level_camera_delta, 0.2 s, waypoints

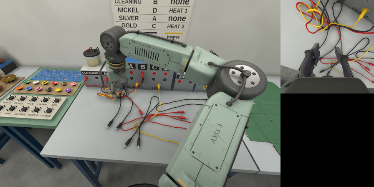R -88 393 444, -2 100 5, 93 0 37, 48. Base. Camera 1300, 0 66 75, 100 0 0

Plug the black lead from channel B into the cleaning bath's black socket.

R516510466498474499500 B500500500
